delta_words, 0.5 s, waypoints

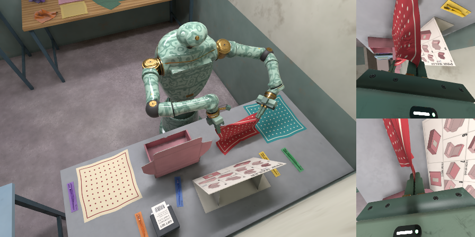R 239 1037 597, 32 89 -32, 36 -42 -83, 2. L 489 1037 698, -49 52 -70, 67 -30 -68, 2. Base. Camera 2039, 1 84 55, 100 -1 0

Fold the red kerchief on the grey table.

R left 19 down 44 away 41 tipaway 1 close 2 L left 16 down 43 away 42 tipaway 3 tipright 3 close 1 B500500500
